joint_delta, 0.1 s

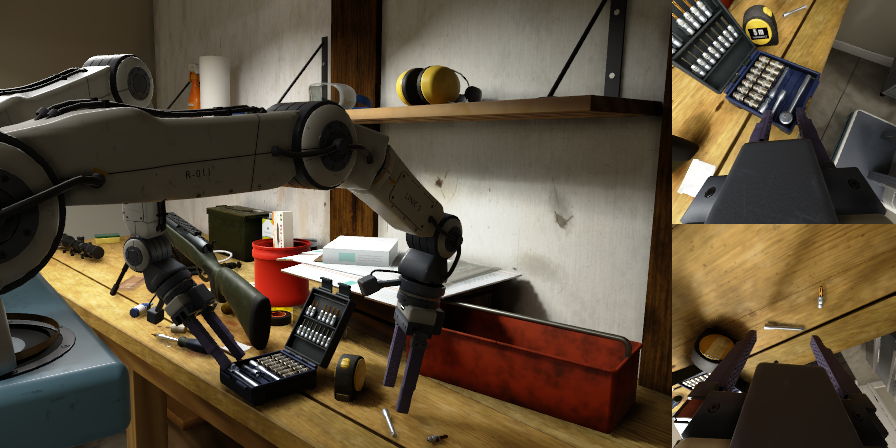R joints -12 77 46 8 67 38, 814 -43 55, -19 9 -98, -49 -87 2, 80. L joints 32 60 116 -92 -44 6, 677 235 48, 38 -57 -73, -83 -56 0, 35. Torso joints 879. Camera 260 -639 426, 59 80 -15, 81 -59 1

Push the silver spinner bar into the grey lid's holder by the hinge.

R510513480516517481500 L499501499501501500500
